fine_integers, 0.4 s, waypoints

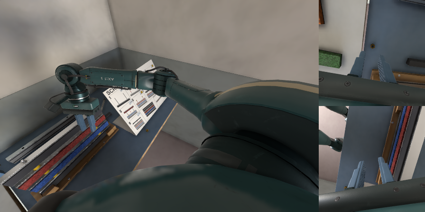R 471 -14 221, -23 23 -94, 71 70 0, 30. L 573 334 93, 5 0 -100, 26 -96 2, 30. Base. Camera 90 -54 606, 53 -46 -71, -66 -75 0
47083,-1433,22089,-10906,-26075,-1806,2955,57281,33415,9316,31019,4171,723,2955,0,0,0

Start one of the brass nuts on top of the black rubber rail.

45271,-14221,15873,-5823,-29218,-454,2955,58250,33491,6352,30763,5574,163,2955,-2,-18,-1
